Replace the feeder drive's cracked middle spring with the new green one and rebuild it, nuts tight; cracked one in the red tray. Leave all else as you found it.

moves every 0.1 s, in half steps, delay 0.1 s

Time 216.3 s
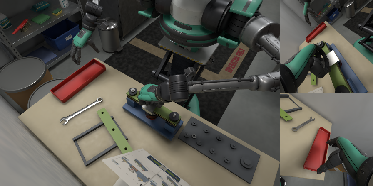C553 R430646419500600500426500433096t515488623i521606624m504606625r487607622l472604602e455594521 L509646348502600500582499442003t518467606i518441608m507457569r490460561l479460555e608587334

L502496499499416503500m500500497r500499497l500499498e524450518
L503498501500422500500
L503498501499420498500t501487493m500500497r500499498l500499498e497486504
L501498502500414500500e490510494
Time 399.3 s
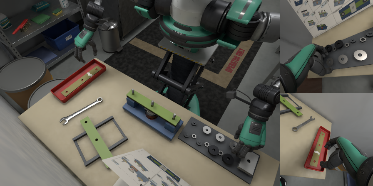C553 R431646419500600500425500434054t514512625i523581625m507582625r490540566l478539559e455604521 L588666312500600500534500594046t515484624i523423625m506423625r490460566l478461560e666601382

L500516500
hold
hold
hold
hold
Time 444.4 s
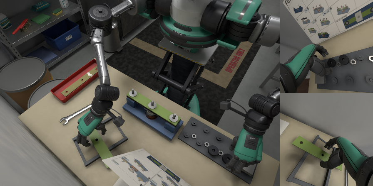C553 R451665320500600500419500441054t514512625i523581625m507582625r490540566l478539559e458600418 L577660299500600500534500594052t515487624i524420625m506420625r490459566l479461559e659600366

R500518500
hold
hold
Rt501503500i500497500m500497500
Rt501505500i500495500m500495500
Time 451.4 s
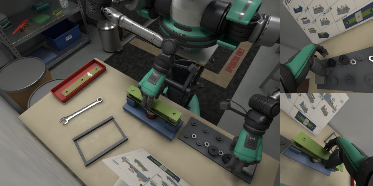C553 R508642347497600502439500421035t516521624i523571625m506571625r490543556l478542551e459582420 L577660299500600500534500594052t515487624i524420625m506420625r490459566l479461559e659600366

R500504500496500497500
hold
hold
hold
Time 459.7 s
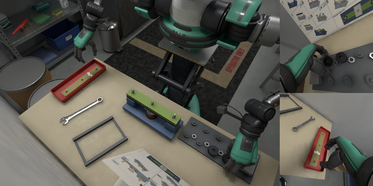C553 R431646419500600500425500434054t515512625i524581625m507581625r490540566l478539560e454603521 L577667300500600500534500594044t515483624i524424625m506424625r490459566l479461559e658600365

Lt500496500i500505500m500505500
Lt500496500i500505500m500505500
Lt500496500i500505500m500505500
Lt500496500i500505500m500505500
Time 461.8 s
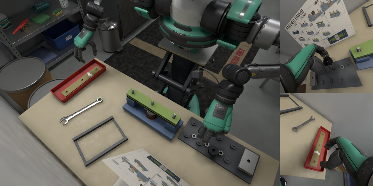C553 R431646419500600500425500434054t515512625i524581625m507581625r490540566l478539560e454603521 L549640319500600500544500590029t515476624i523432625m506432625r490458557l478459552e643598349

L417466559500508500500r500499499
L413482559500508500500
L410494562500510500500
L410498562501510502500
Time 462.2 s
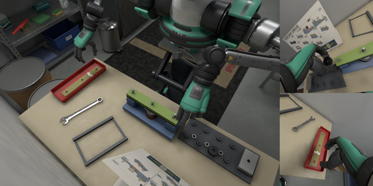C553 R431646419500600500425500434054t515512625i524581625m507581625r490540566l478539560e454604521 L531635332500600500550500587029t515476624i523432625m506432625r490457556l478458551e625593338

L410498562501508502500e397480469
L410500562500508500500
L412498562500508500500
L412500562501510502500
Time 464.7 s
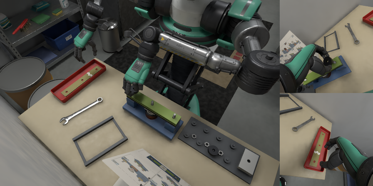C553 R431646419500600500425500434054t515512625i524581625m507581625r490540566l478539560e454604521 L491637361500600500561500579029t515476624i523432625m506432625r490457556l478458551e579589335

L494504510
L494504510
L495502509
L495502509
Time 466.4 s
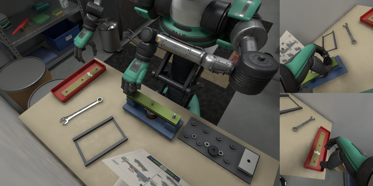C553 R431646419500600500425500434054t515512625i524581625m507581625r490540566l478539560e454604521 L489640363500600500561500579029t515476624i524432625m506432625r490457556l478458551e576591335

L501506502
L501508502
L500510500
L500510500
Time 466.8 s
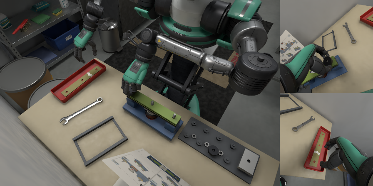C553 R431646419500600500425500434054t515512625i524581625m507581625r490540566l478539560e454604521 L489642364500600500561500579029t515476624i524432625m506432625r490457556l478458551e575592335

L502510499
L502510499
L500508500t502486497i499506499m500507498
L500506500
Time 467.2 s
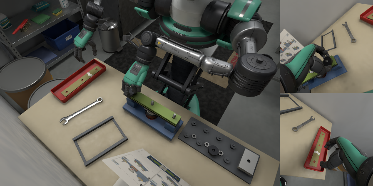C553 R431646419500600500425500434054t515512625i524581625m507581625r490540566l478539560e454604521 L489644363500600500561500579029t515476624i524432625m506432625r490457556l478458551e576593335

L501504502
hold
L500504500
L500498500
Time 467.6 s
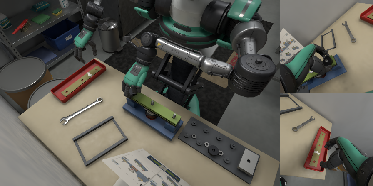C553 R431646419500600500425500434054t515512625i524581625m507581625r490540566l478539560e454604521 L489645363499600500561501579029t515476624i524432626m506432625r490457556l478458551e575593335

hold
hold
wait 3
L500500500t501492499i499504499m500504499
Lt500499500i500501500m500501500
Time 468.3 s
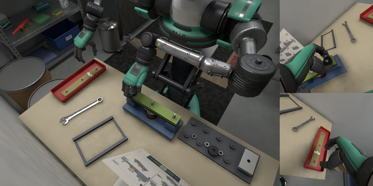C553 R431646419500600500425500434054t515512625i524581625m507581625r490540566l478539560e454604521 L489645363500600500561500579029t515476624i524432626m506432625r490457556l478458551e575593335

Lt500501500i500499500m500499500
L500496500t500501500i500498500m500498500
L504472498t500501500i500497500m500497500
L510450493t500502500i500497500m500497500
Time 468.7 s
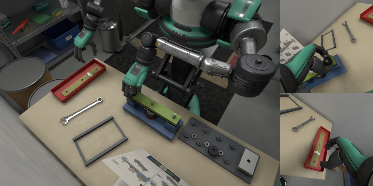C553 R431646419500600500425500434054t515512625i524581625m507581625r490540566l478539560e454604521 L489645363500600500561500579033t515479625i524431626m506430625r490457556l478458551e575593335

L538454473500498500500t500507500i500491500m500492500r500502502l500501501
L566472453500496500500t500508500i500490500m500491500r500502506l500501503
L584488440502494499500r500500505l501503504e601498485
L589494436502494499500r500501503l501501505e608502493
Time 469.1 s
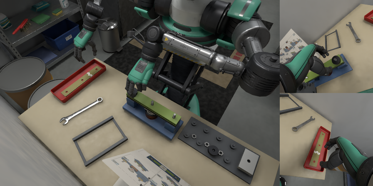C553 R431646419500600500425500434054t515512625i524581625m507581625r490540566l478539560e454604521 L496637358499600500560501580046t515484625i524423626m506423625r490459558l478459552e585591333

L589496436499494498500i499499500r500500502e611506501
L588496438499494498500r500500502l500500503e611508510
L588498438500494500500r500499503e613512519
L587496437500494500500r500500502l500500502e613510528
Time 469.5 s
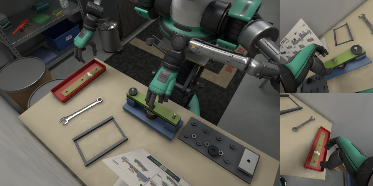C553 R431646419500600500425500434054t515512625i524581625m507581625r490540566l478539560e454604521 L517636343500600500556500583052t515487625i523419626m506420625r490459563l479461558e614593334

L587496437499494498500r500500502
L587498437501494497500
L586504439502494499500r500501501
L586514439500494500500r500501501
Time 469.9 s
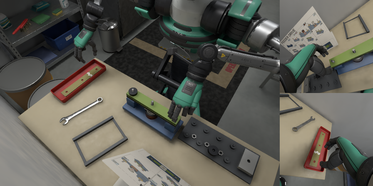C553 R431646419500600500425500434054t515512625i524581625m507581625r490540566l478539560e454604521 L535635330500600500552500585052t515487625i523419626m506420625r490459565l478461559e636595343

L583532441500494500500
L577548444500494500500
L574556445499494498500
L573558448499494498500
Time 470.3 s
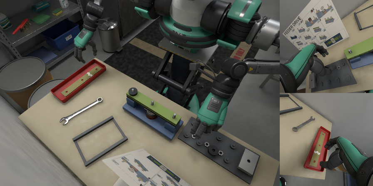C553 R431646419500600500425500434054t515512625i524581625m507581625r490540566l478539560e454604521 L552643318500600500548500588052t515487625i523419626m506420625r490460566l478461559e650599355

L568558452500494500500
L560558458
L537554476
L515548490
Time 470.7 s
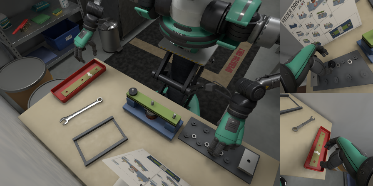C553 R431646419500600500425500434054t515512625i524581625m507581625r490540566l478539560e454604521 L564654309500600501546499589052t515487625i523419626m506420625r490460566l478461559e656599361

L504530498
hold
hold
hold
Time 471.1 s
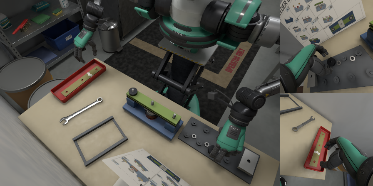C553 R431646419500600500425500434054t515512625i524581625m507581625r490540566l478539560e454604521 L567660308500600500546500589052t515487625i523419626m506420625r490460566l478460559e656600362

L497514499498498501500
L495528498
L496532497
L499526498
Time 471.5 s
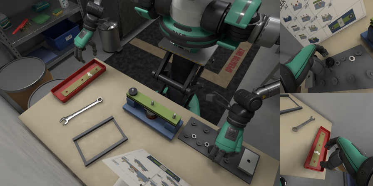C553 R431646419500600500425500434054t515512625i524581625m507581625r490540566l478539560e454604521 L566665307500600500545500589052t515487625i523419626m506420625r490460566l478460559e655600361

L501516502
hold
hold
hold
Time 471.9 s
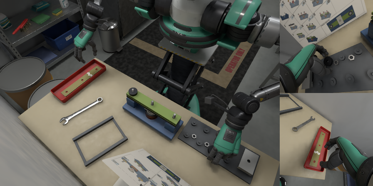C553 R431646419500600500425500434054t515512625i524581625m507581625r490540566l478539560e454604521 L566667308500600500545500589052t515487625i523419626m506420625r490460566l478460559e655600361

Lt500497500i500503500m500503500
Lt500495500i500505500m500505500
Lt500495500i500505500m500505500
Lt500495500i500506500m500505500
Lt500496500i500506500m500505500
Lt500496500i500506500m500505500
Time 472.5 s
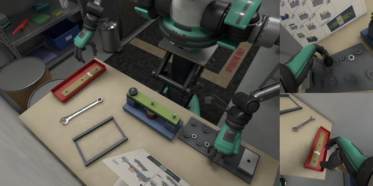C553 R431646419500600500425500434054t515512625i524581625m507581625r490540566l478539560e454604521 L566667308500600500545501589040t515481625i523426626m506426625r490460566l478460559e655600361

Lt500496500i500506500m500505500
Lt500495500i500506500m500505500
Lt499500500i500501500m500505500
Lt500498499i500502499m500501499
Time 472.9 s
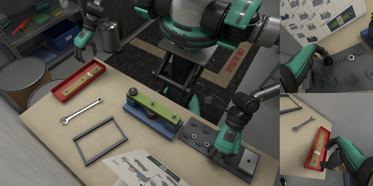C553 R431646419500600500425500434054t515512625i524581625m507581625r490540566l478539560e454604521 L566667308500600500545501589032t515479625i524432626m506432626r490460566l478460559e655600361

Lt500492499i500505499m500502499r500500499
Lt501486497i500507498m500504498r500500497l501500498
L500498500t501487498
L498486501m500505498r500500497l501500497
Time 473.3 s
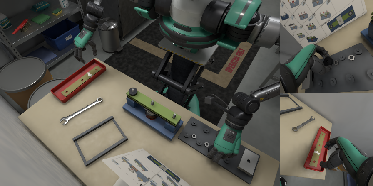C553 R431646419500600500425500434054t515512625i524581625m507581625r490540566l478539560e454604521 L566667308500600500545500589030t515477624i524433625m506432625r490460564l479460558e655600361

L496472502i499507499r500500497
L484460508500502500500t502488498m500506499l500500498
L469454519500506500500t502487497r500500497l500500498
L454444529500508500500t502486497i498508498m500506498l500500498
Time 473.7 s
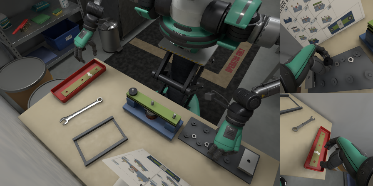C553 R431646419500600500425500434054t515512625i524581625m507581625r490540566l478539560e454604521 L563660309500600500546501589030t515477625i524433626m506432626r490460561l479460555e654600360

L443434534500508500500t502484496m500507497r500499497l500499498
L436430537502510499500l500499498
L435428540502512499500r500499498l500499498
L435428540500512500500l500499498e452486454
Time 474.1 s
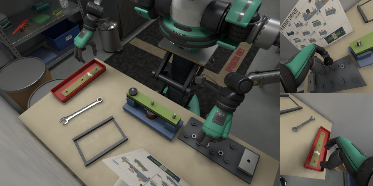C553 R431646419500600500425500434054t515512625i524581625m507581625r490540566l478539560e454604521 L550646317500600500553500585029t516477624i524433626m506433625r490459558l478459553e648599353

L433432541500510500500i499509498r499499499e447478454
L431448541500510500500
L432472543500510500500
L446494535500508500500r500499499
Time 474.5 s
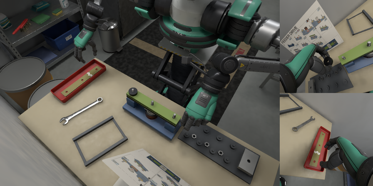C553 R431646419500600500425500434054t515512625i524581625m507581625r490540566l478539560e454604521 L538635325500600500558500581029t516477624i524433626m507433625r490459557l478459551e639596345

L464510522
L483512510
hold
hold
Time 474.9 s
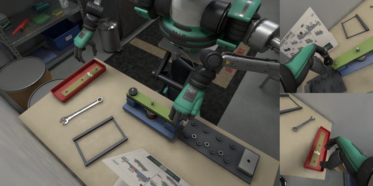C553 R431646419500600500425500434054t515512625i524581625m507581625r490540566l478539560e454604521 L531637329500600500560500580029t516477624i524433626m507433625r490458556l478459551e631595340

hold
hold
L497500504
L497502508
L495502509
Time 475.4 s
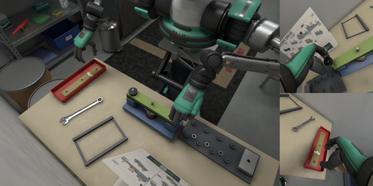C553 R431646419500600500425500434054t515512625i524581625m507581625r490540566l478539560e454604521 L531637329500600500560500580029t516477624i524433626m507433625r490458556l478459551e631595340

L495502509
L495502509
L495504509
L497504508
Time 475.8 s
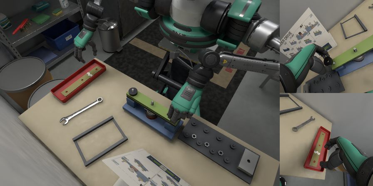C553 R431646419500600500425500434054t515512625i524581625m507581625r490540566l478539560e454604521 L530637331500600500560500580029t516477624i524433626m507433625r490458556l478459551e630595340

L497502508
L497502508
L496504506
L497504504
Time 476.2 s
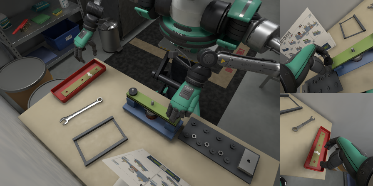C553 R431646419500600500425500434054t515512625i524581625m507581625r490540566l478539560e454604521 L529638333500600500560500580029t516477624i524433626m507433625r490458556l478459551e629596339

L498504501
L500502500
hold
L502500499
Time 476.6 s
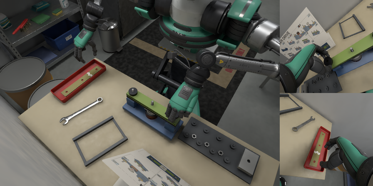C553 R431646419500600500425500434054t515512625i524581625m507581625r490540566l478539560e454604521 L529639333500600500560500580029t516477624i524433626m507433625r490458556l478459551e628596339

L500502500
L500502500
L500502500
L500502500
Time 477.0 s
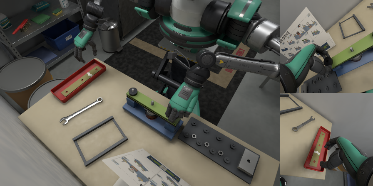C553 R431646419500600500425500434054t515512625i524581625m507581625r490540566l478539560e454604521 L529640333500600500560500580029t516477624i524433626m507433625r490458556l478459551e629596339

hold
L500502500
L500504500
L500506500
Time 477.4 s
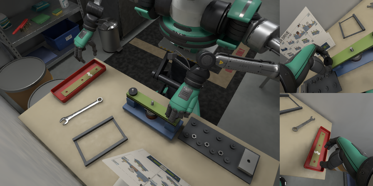C553 R431646419500600500425500434054t515512625i524581625m507581625r490540566l478539560e454604521 L529640333500600500560500580029t516477624i524433626m507433625r490458556l478459551e629596339

L500508500
L500510500
L500510500
L500510500
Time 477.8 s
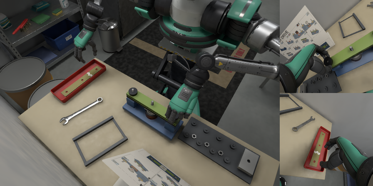C553 R431646419500600500425500434054t515512625i524581625m507581625r490540566l478539560e454604521 L529642333500600500560500580029t516477624i524433626m507433625r490458556l478459551e629597339

L500510500
L500510500
L500508500
hold
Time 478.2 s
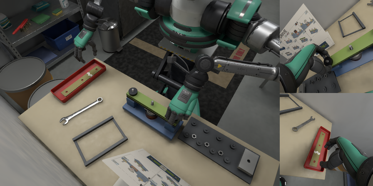C553 R431646419500600500425500434054t515512625i524581625m507581625r490540566l478539560e454604521 L529645333500600500560500580029t516477624i524433626m507433625r490458556l478459551e629598339

L500502500
L500502500
L500504500
L500498500
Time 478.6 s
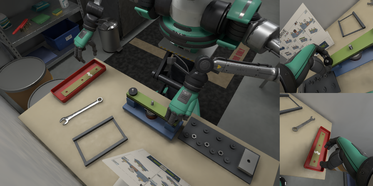C553 R431646419500600500425500434054t515512625i524581625m507581625r490540566l478539560e454604521 L529645333500600500560500580029t516477624i524433626m507433625r490458556l478459551e629598339

hold
hold
L500500500
hold
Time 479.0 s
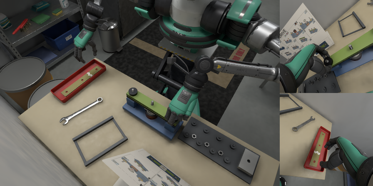C553 R431646419500600500425500434054t515512625i524581625m507581625r490540566l478539560e454604521 L529645333500600500560500580029t516477624i524433626m507433625r490458556l478459551e629598339

hold
Lt502487498i499507498m500504499r500499500
Lt501495499i499503499m500502499
Lt500501500i500499500m500499500r500501500
L500496500t500501500i500499500r500501500
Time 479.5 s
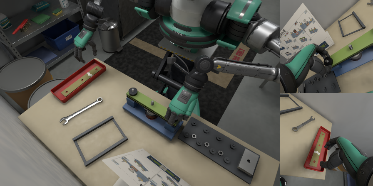C553 R431646419500600500425500434054t515512625i524581625m507581625r490540566l478539560e454604521 L529645333500600500560500580030t516478625i524433626m507433625r490457556l478459551e629598339

L502472499t500501500i500498500m500498500
L511448495t500502500i500498500m500497500
L539450479t500504500i500494500m500495500r500500501l500500501
L569466463t499509499i500488499m500490500r500500503l500500503
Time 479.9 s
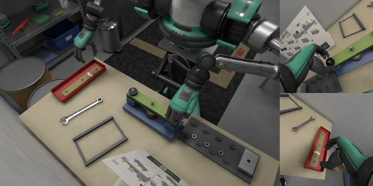C553 R431646419500600500425500434054t515512625i524581625m507581625r490540566l478539560e454604521 L530640332500600500560500580034t516480625i524431626m507430625r490458556l478459551e630596340

L588488452t499513499i500484499m500486500r500501503l500501503
L593506449t499516500i500483500m500483501r500501507l501502505
L593520449t500518500i500483500m500482500l500501503
L591528450t500518500i499483500m500482500l500500503
